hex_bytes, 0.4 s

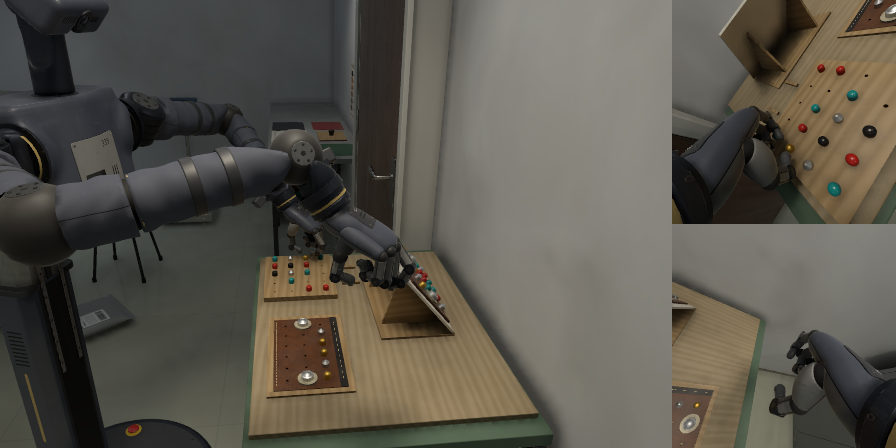R 52 371 639, 0 100 0, 98 0 -20, 28, tips 16 17 107, 16 77 108, 6 43 74, -10 40 66, -21 39 59. L -74 590 1192, 0 100 1, -94 -1 35, 10, tips 17 -29 106, 18 -65 107, 7 -43 74, -10 -40 66, -21 -39 60. Base. Camera 625, 0 39 92, 100 -1 0

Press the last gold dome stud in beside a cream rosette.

800800800800800800B4580080080080080080080080080080080080080080080080D7FF84C800800800E58800800800800800800800800800800800800800800800800800800
